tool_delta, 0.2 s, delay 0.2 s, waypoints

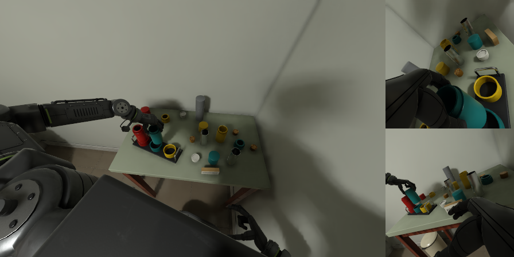R 138 576 26, -92 35 20, 22 0 98, 76, tips 13 -5 104, 20 84 105, 5 84 105, -8 34 56, -18 33 50. L -194 521 396, 0 100 0, -95 0 -31, 51, tips 13 -7 105, 20 -71 105, 6 -71 105, -8 -34 48, -18 -34 43. Base. Head 23 52. Camera 679, 0 78 62, 100 0 0

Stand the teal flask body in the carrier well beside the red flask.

R499501499500500500500t500500500i500500500m500500500l500500499 L499517518499500503485t502476497i499514499m500512498r500500500l500500500 B500500500
